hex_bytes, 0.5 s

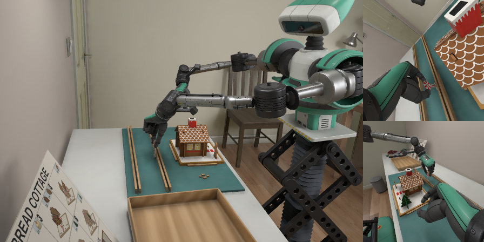R 53 427 1447, 44 79 -43, -59 -11 -80, 9, tips 15 30 124, 15 63 125, 6 44 74, -10 41 66, -22 39 60. L -82 489 1181, -20 98 -7, 35 0 -94, 13, tips 15 -25 124, 15 -63 125, 6 -44 72, -10 -40 63, -21 -39 57. Base. Camera 1387, 1 32 95, 100 -5 0

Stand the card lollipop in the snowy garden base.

800800800800800800E868008008008008008008008008008008008008008008007CD7FF6EF800800800FFD8018007FD80D8157FD8017FC7BB8028017CE7F87F87D8800800800
